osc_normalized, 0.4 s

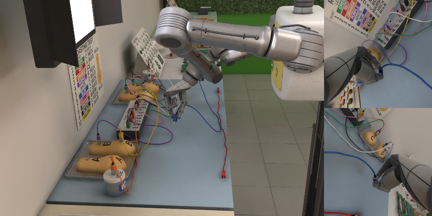R 419 -592 94, 1 -35 -94, 99 -9 5, 1, tips 17 39 134, 18 63 135, 7 49 67, -11 47 60. L 502 -24 143, -1 29 -96, -99 12 5, 1, tips 16 -38 134, 23 -61 135, 7 -48 67, -11 -47 60. Base. Camera 355 1358 801, 13 -90 -41, -99 -12 -5

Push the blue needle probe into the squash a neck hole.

[0.140, 0.074, 0.086, 0.371, -0.052, -0.049, 1.00, 0.000, 0.000, 0.000, 0.000, 0.000, 0.000, 0.000, 0.000, 0.000, 0.000, 0.000, 0.000, 0.380, -0.405, 0.213, -0.432, 0.044, -0.032, 1.00, 0.006, -0.001, 0.000, 0.000, 0.000, 0.000, 0.000, 0.000, 0.000, 0.000, 0.000, 0.000, 0.000, 0.000, 0.000]
